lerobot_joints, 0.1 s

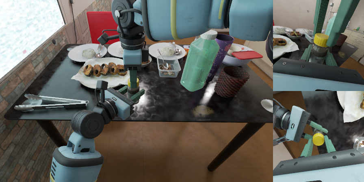R joints 149 -4 -121 57 -51 80 139, 599 16 170, 0 -1 -100, 100 2 0, 38. L joints 48 -7 -14 110 33 -47 151, 610 8 116, 77 -63 -8, -64 -77 0, 42. Torso joints 305. Camera 228 1 461, 73 1 -68, 1 -100 0
{"right_j1.pos": 149.0, "right_j2.pos": -4.3, "right_j3.pos": -121.4, "right_j4.pos": 57.1, "right_j5.pos": -50.5, "right_j6.pos": 79.8, "right_j7.pos": 139.3, "right_grip.pos": 35, "left_j1.pos": 48.0, "left_j2.pos": -7.4, "left_j3.pos": -14.2, "left_j4.pos": 110.2, "left_j5.pos": 32.7, "left_j6.pos": -47.4, "left_j7.pos": 150.5, "left_grip.pos": 38, "t1.pos": 305.0}

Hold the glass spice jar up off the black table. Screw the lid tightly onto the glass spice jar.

{"right_j1.pos": 149.3, "right_j2.pos": -4.5, "right_j3.pos": -122.1, "right_j4.pos": 57.0, "right_j5.pos": -49.8, "right_j6.pos": 79.5, "right_j7.pos": 144.4, "right_grip.pos": 26, "left_j1.pos": 47.6, "left_j2.pos": -8.1, "left_j3.pos": -14.2, "left_j4.pos": 110.5, "left_j5.pos": 31.1, "left_j6.pos": -47.1, "left_j7.pos": 150.8, "left_grip.pos": 29, "t1.pos": 305.0}
